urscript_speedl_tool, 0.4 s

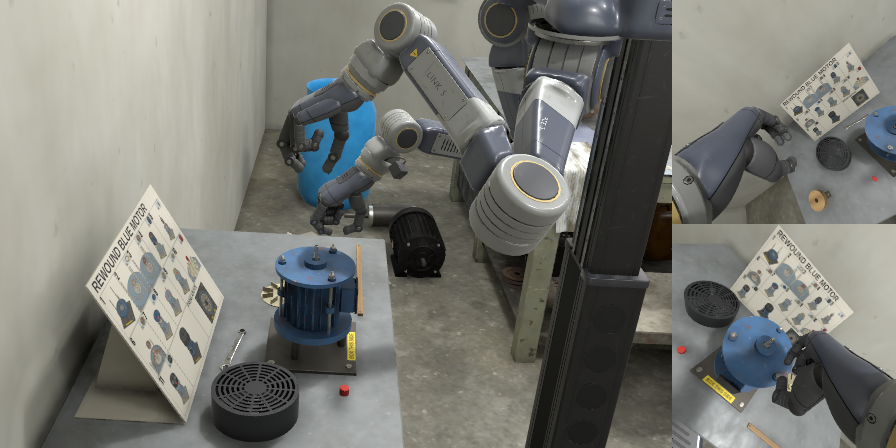R 39 669 1359, 1 100 0, -98 1 -18, 9, tips 17 30 106, 18 65 107, 7 43 74, -10 40 66, -22 40 59. L -10 417 1089, -3 100 -1, 99 3 -12, 26, tips 15 -27 124, 24 -67 125, 7 -67 125, -10 -40 66, -21 -39 59. Base. Camera 898, 2 43 90, 100 -5 0

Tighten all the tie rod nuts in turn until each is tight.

speedl(in_tool([-0.022, 0.009, 0.059, 0.01, 0.01, -0.12]), a=5) # right
rq_move(230) # right
set_thumb([0.000, 0.000, 0.000]) # right
set_index([0.000, 0.000, 0.000]) # right
set_middle([0.000, 0.000, 0.000]) # right
set_ring([0.000, 0.000, 0.000]) # right
set_little([0.000, 0.000, 0.000]) # right
speedl(in_tool([0.002, -0.002, 0.000, 0.00, 0.00, 0.00]), a=5) # left
rq_move(185) # left
set_thumb([0.000, 0.000, 0.000]) # left
set_index([0.000, 0.000, 0.000]) # left
set_middle([0.000, 0.000, 0.000]) # left
set_ring([0.000, 0.000, 0.000]) # left
set_little([0.000, 0.000, 0.000]) # left
set_base([0.000, 0.000, 0.000])
